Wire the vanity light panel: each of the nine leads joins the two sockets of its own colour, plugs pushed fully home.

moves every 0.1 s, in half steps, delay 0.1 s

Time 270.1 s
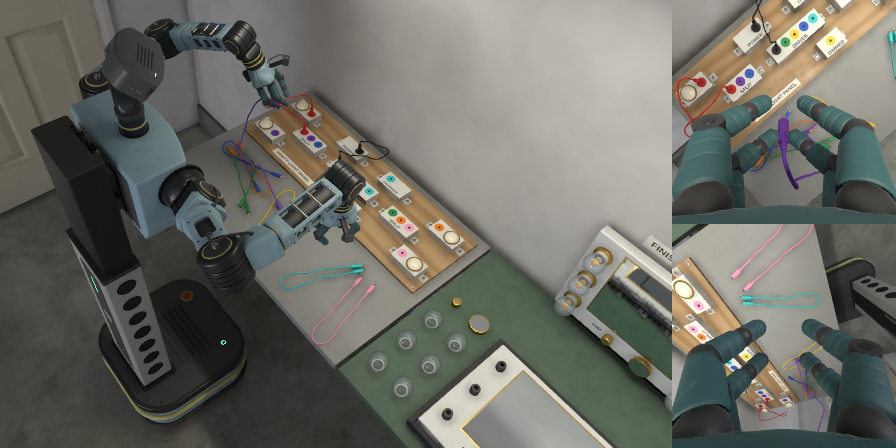C552 R520802476496599513404500472031t519476631i519524631m481524631r481476631e465756419 L480802593544590499499500400021t519519631i519482631m481488629r481511629e396783629

L479580596503500546500e500506500
L483584594503500546500
L489586592503500546500
L495592586503500544500
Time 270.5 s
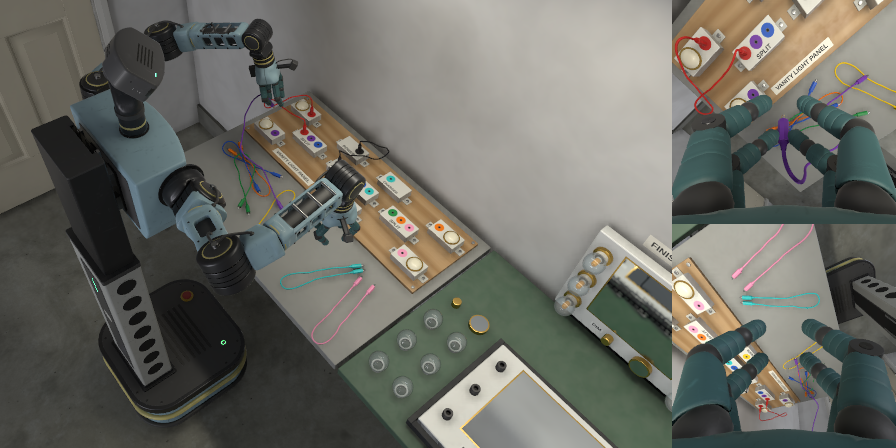C552 R520802476496599513404500472031t519476631i519524631m481524631r481476631e464756419 L476816609518598499498499400021t519519631i519482631m481488629r481511629e395785629

L507600576503500544500
L517608564503500544500
L523610546502500540500
L524608530502500534500
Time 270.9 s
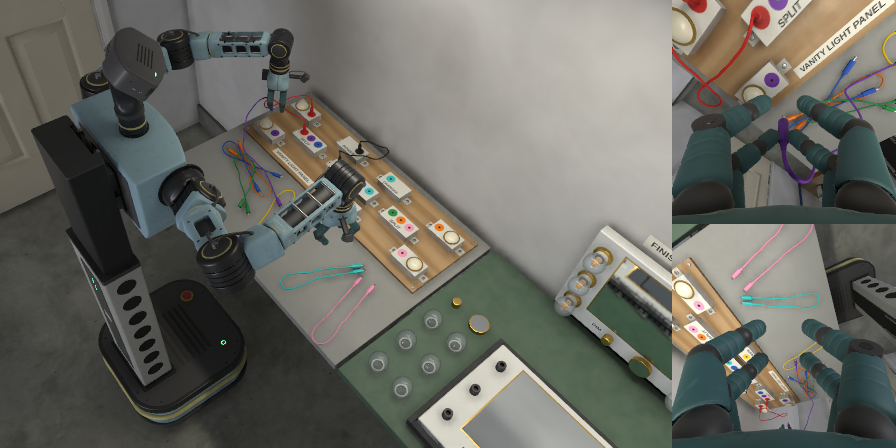C552 R520802476496599513404500472031t519476631i519524631m481524631r481476631e464756419 L478836623488599499498499400021t519519631i519482631m481488629r481511629e408789621

L516594516504500526500
L508578508504500520500
L502556502504500512500
L500536500502502508500
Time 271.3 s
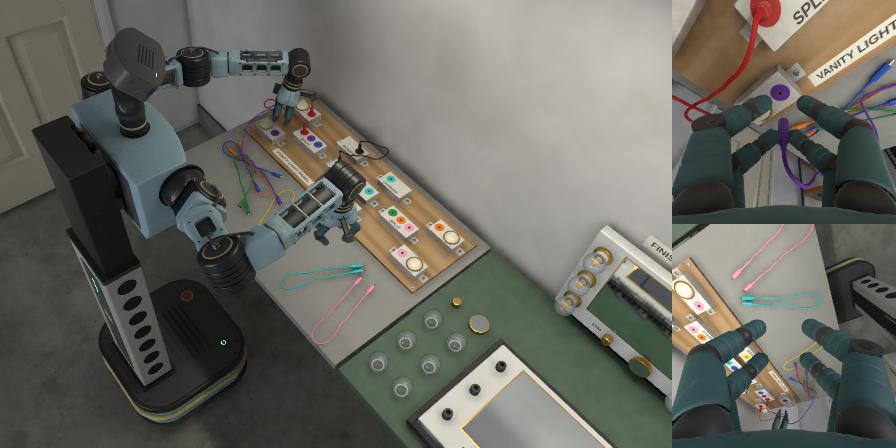C552 R520802476496599513404500472031t519476631i519524631m481524631r481476631e464756419 L480850626474597499499499400021t519519631i519482631m481488629r481511629e417792611

hold
L498506498
hold
hold
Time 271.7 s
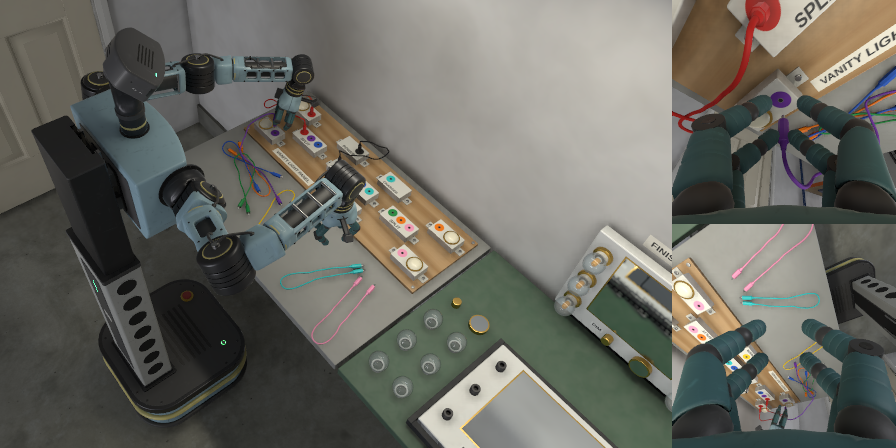C552 R520802476496599513404500472031t519476631i519524631m481524631r481476631e464756419 L480853626472596500498499400021t519519631i519482631m481488629r481511629e421793605

hold
hold
L496498500500502498500
L496496498500508496500
L496494498500516492500
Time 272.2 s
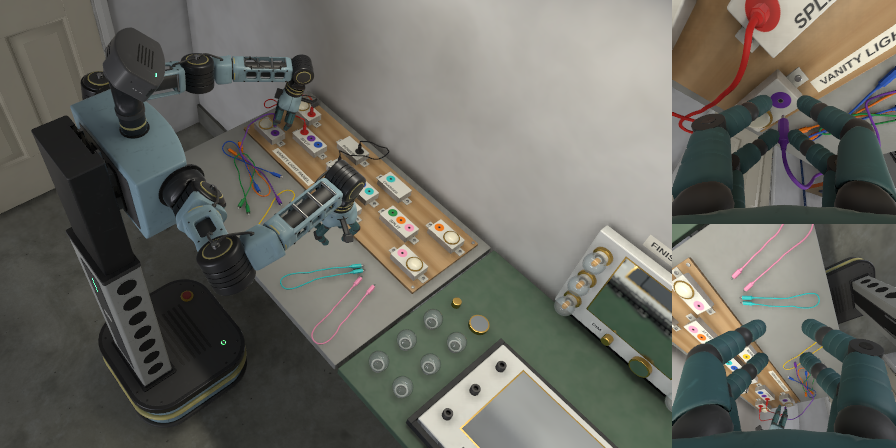C552 R520802476496599513404500472031t519476631i519524631m481524631r481476631e464756419 L480853625473596501497500400021t519519631i519482631m481488629r481511629e421793606

L494490496500524488500
L494490496498530488500
L494492496498534490500e476496530
L496494496498536496500e488492514
